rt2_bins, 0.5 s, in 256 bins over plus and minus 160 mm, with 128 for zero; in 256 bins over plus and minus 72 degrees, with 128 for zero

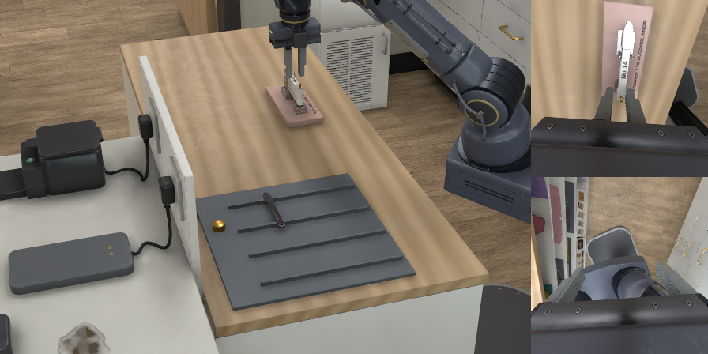R 252 -170 281, 0 0 -100, -31 -95 0, 110. L 558 216 114, 0 0 -100, -55 -84 0, 18. Base. Camera -666 1672 1000, 57 -63 -53, -75 -66 -2

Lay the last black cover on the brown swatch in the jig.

0 128 128 128 128 128 128 0 74 205 126 128 128 128 213 128 128 128
